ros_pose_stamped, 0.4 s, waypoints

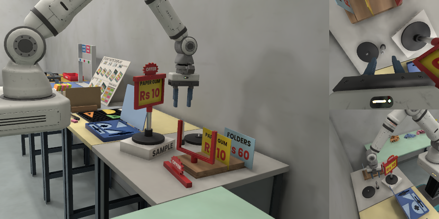R 601 -99 168, 0 0 -100, -96 27 0, 44. Base. Camera -110 -1063 423, 53 81 -23, 84 -54 4
pose: {position: {x: 0.6007, y: -0.0993, z: 0.1677}, orientation: {x: 0.605, y: -0.796, z: 0.000, w: 0.002}}
gripper: {position: 0.0443}
base: {forward: 0.0000, left: 0.0000, turn_left: 0.000}

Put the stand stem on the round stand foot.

pose: {position: {x: 0.6081, y: -0.1007, z: 0.0486}, orientation: {x: 0.606, y: -0.795, z: -0.002, w: 0.002}}
base: {forward: -0.0002, left: 0.0000, turn_left: 0.000}
